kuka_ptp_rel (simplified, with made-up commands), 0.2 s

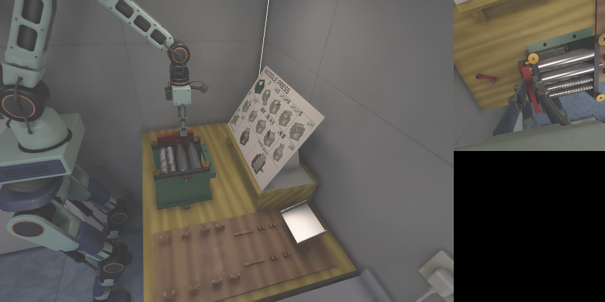R joints -1 23 0 110 -2 49 3, 475 3 191, -2 -3 -100, 0 -100 3, 16. Torso joints 388. Base. Camera 403 -780 700, 24 75 -62, 96 -28 4

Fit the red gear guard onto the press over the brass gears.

PTP_REL {A1 0.21, A2 0.70, A3 0.10, A4 -0.42, A5 0.29, A6 0.45, A7 -0.33}
GRIP(6.4)
